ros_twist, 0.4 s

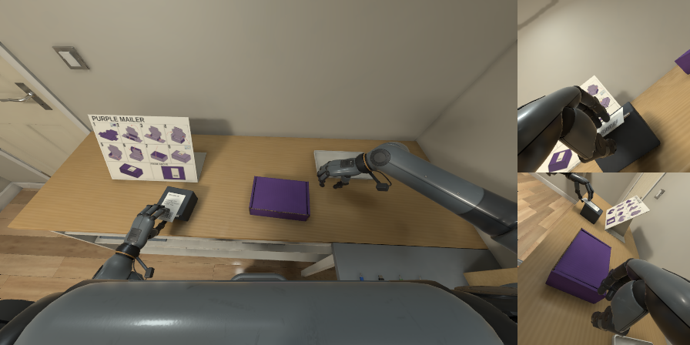R 464 -270 145, 0 1 -100, 34 94 1, 29, tips 16 24 123, 26 70 125, 6 70 124, -15 70 121. L 361 359 79, 69 -13 -71, -70 16 -70, 30, tips 17 -24 124, 26 -70 125, 6 -70 124, -15 -70 121. Base. Head 0 55. Camera 122 0 710, 57 0 -82, 0 -100 0

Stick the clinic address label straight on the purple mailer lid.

right_twist: {linear: {x: 0.000, y: 0.000, z: 0.000}, angular: {x: 0.00, y: 0.00, z: 0.00}}
right_gripper: {position: 0.030}
right_thumb: {thumb_x: 0.000, thumb_y: 0.000, thumb_z: 0.000}
right_index: {index_x: 0.000, index_y: 0.000, index_z: 0.000}
right_middle: {middle_x: 0.000, middle_y: 0.000, middle_z: 0.000}
right_ring: {ring_x: 0.000, ring_y: 0.000, ring_z: 0.000}
left_twist: {linear: {x: -0.001, y: 0.001, z: 0.010}, angular: {x: 0.00, y: 0.00, z: 0.00}}
left_gripper: {position: 0.016}
left_thumb: {thumb_x: 0.000, thumb_y: -0.020, thumb_z: 0.000}
left_index: {index_x: -0.002, index_y: 0.018, index_z: 0.000}
left_middle: {middle_x: 0.000, middle_y: 0.018, middle_z: 0.000}
left_ring: {ring_x: 0.004, ring_y: 0.022, ring_z: 0.000}
cmd_vel: {linear: {x: 0.000, y: 0.000}, angular: {z: 0.000}}
head: {pan: 0.00, tilt: 0.00}
